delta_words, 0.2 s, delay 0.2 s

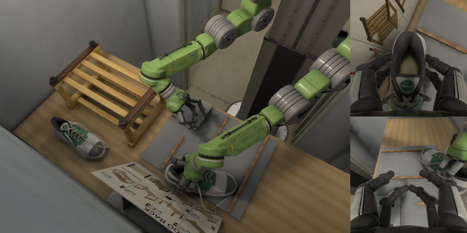R 44 859 462, 63 64 -43, -56 0 -83, 53, tips 18 -38 147, 18 31 147, -18 6 145, -18 -7 145. L -6 953 280, -33 94 5, 18 1 98, 63, tips 18 39 146, 18 -40 146, -18 -47 147, -18 41 146. Base. Camera 1024, -4 87 49, 100 4 0

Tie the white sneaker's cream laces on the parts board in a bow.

R tipaway 0 open 1t500500500i500500500m500499499r500503499 L right 7 up 46 away 4 tipaway 0 close 15t500473493i500545485m500542491r500458487 B500500500
